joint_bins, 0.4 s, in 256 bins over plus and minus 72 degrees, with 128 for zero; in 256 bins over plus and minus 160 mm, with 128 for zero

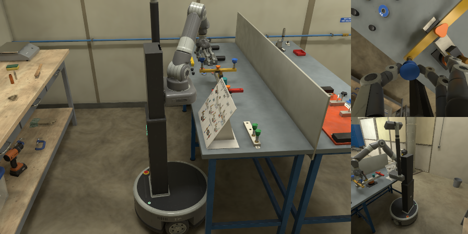R joints -47 30 20 92 -32 70 106, 331 510 214, 1 -1 -100, 59 -81 1, 35, tips 0 -30 175, 30 96 176, 0 28 177, -30 95 176. Torso joints 807. Base. Camera -217 -1758 1078, 12 85 -51, 99 -15 -1

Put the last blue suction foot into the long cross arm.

128 129 128 128 128 127 128 33 128 128 128 128 128 128 128 128 128 128 128 128 128 128 128 128
